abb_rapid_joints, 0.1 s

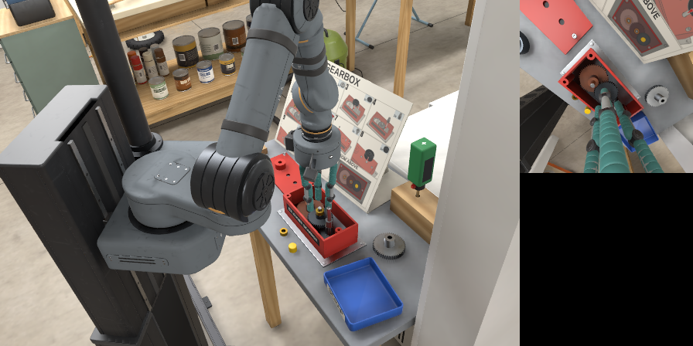R joints 19 -89 39 127 -4 18 -63, 308 228 957, -1 -1 -100, 79 62 -1, 32. Torso joints 888. Base. Camera 392 -555 1722, -21 74 -64, 98 17 -11
MoveAbsJ [19.3,-89.5,38.6,126.6,-3.5,17.7,-63.4], vmax, fine, tool0;
g_MoveTo 32.4;
Set_torso [888.4];
Set_base [0.0,0.0,0.0];

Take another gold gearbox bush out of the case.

MoveAbsJ [19.9,-90.1,42.4,125.9,-4.0,13.7,-60.8], vmax, fine, tool0;
Set_base [-0.1,0.1,0.0];
